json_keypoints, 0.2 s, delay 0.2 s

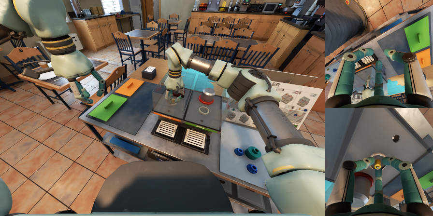R 563 -58 206, -3 -1 -100, 28 96 -2, 21, tips 0 -20 147, 15 8 146, -16 8 147. L 408 254 364, 1 0 -100, 37 93 0, 30, tips 0 23 147, 20 -11 147, -20 -12 147. Base. Camera 107 1 612, 69 0 -72, 0 -100 0
{"right": {"points": [566.6, -56.6, 325.4, 557.1, -77.5, 205.9, 568.6, -38.2, 205.1], "thumb": [0.0, -20.1, 146.5], "index": [15.2, 8.1, 146.4], "middle": [-16.1, 8.4, 146.7]}, "left": {"points": [407.4, 254.3, 484.4, 417.4, 277.3, 364.4, 398.7, 230.9, 364.4], "thumb": [0.0, 22.9, 146.9], "index": [20.0, -11.4, 146.9], "middle": [-19.9, -11.5, 146.7]}, "base": [0.0, 0.0, 0.000]}

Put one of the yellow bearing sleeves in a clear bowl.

{"right": {"points": [567.2, -56.8, 327.6, 557.0, -80.4, 208.1, 570.0, -35.9, 207.2], "thumb": [0.0, -20.5, 146.5], "index": [19.6, 12.2, 147.2], "middle": [-17.7, 11.1, 146.4]}, "left": {"points": [407.5, 254.2, 484.3, 417.4, 277.3, 364.4, 398.8, 231.1, 364.3], "thumb": [0.0, 23.0, 147.0], "index": [19.5, -11.7, 147.0], "middle": [-20.3, -11.1, 146.8]}}
